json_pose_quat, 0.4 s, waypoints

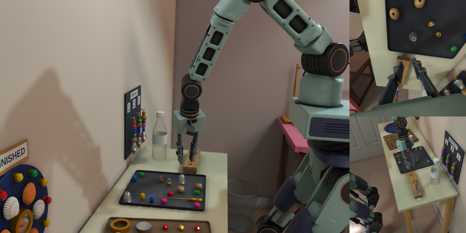R 459 13 73, 5 -30 -95, 90 43 -9, 31. Base. Camera 341 1151 499, 14 -96 -24, -99 -15 4
{"arm": {"position": [0.459, 0.013, 0.073], "rotation": [0.100, 0.521, 0.839, -0.116], "gripper": 0.031}, "base": [0.000, 0.000, 0.000]}

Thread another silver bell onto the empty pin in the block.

{"arm": {"position": [0.464, 0.074, 0.066], "rotation": [0.001, 0.386, 0.923, -0.001]}}
